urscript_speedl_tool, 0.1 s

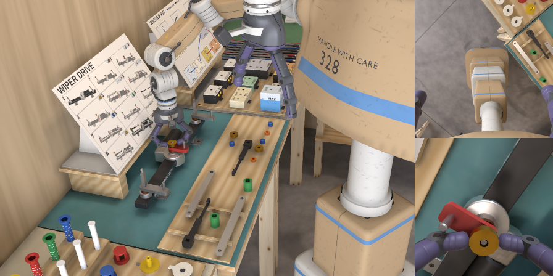R -170 842 1279, 0 100 1, -98 0 -19, 28, tips 0 -23 129, 0 22 130. L 69 389 738, 0 100 0, -54 0 84, 126, tips 0 75 146, 0 -74 147. Base. Camera 915, -4 54 84, 100 7 0

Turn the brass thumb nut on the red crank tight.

speedl(in_tool([0.000, 0.000, 0.000, 0.00, 0.00, -1.89]), a=5) # right
rq_move(187) # right
set_thumb([0.000, 0.000, 0.000]) # right
set_index([0.000, 0.000, 0.000]) # right
speedl(in_tool([0.000, 0.000, 0.000, 0.00, 0.00, 0.00]), a=5) # left
rq_move(0) # left
set_thumb([0.000, 0.000, 0.000]) # left
set_index([0.000, 0.000, 0.000]) # left
set_base([0.000, 0.000, 0.00])
